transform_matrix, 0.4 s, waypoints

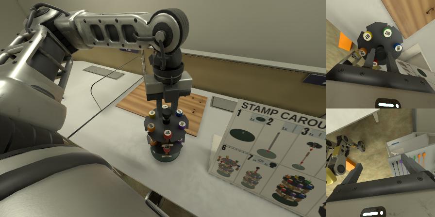R 57 -571 282, 0 0 -100, 0 -100 0, 110. L 316 156 234, 0 0 -100, 68 -73 0, 31. Base. Head 31 45. Camera 109 43 481, 61 37 -70, 52 -85 0
right matrix: 1.000 0.000 0.000 0.057 0.000 -1.000 0.000 -0.571 0.000 0.000 -1.000 0.282; gripper: 0.110
left matrix: 0.730 0.684 0.004 0.316 0.684 -0.730 -0.001 0.156 0.002 0.003 -1.000 0.234; gripper: 0.031
base: 0.000 0.000 0.000
head: 0.549 0.779

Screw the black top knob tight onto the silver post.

right matrix: 1.000 0.000 0.000 0.057 0.000 -1.000 0.000 -0.572 0.000 0.000 -1.000 0.282
left matrix: 0.916 0.400 0.003 0.316 0.400 -0.916 -0.001 0.156 0.002 0.002 -1.000 0.234; gripper: 0.027
head: 0.547 0.779
